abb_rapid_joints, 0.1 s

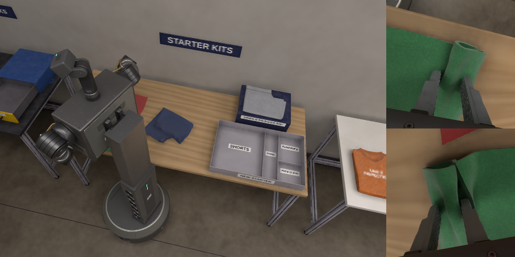R joints 51 40 -110 104 -22 -48 16, 401 -221 31, 34 12 -93, -88 -32 -36, 29. L joints 24 -5 -73 76 -48 -88 50, 348 -59 31, 32 12 -94, 88 32 34, 28. Torso joints 938. Base. Camera -756 520 1681, 27 -52 -81, -85 -52 5
T_ROB_R: MoveAbsJ [50.7,40.2,-110.2,103.6,-22.3,-47.6,15.8], vmax, fine, tool0;
T_ROB_R: g_MoveTo 28.7;
T_ROB_L: MoveAbsJ [24.0,-5.2,-73.1,75.9,-48.2,-88.3,50.1], vmax, fine, tool0;
T_ROB_L: g_MoveTo 28.3;
Set_torso [938.0];
Set_base [0.0,0.0,0.0];

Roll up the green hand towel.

T_ROB_R: MoveAbsJ [51.1,39.9,-109.6,103.2,-24.9,-46.7,17.6], vmax, fine, tool0;
T_ROB_R: g_MoveTo 30.7;
T_ROB_L: MoveAbsJ [23.8,-5.2,-72.7,76.0,-48.5,-88.3,49.9], vmax, fine, tool0;
Set_base [0.1,0.0,0.0];
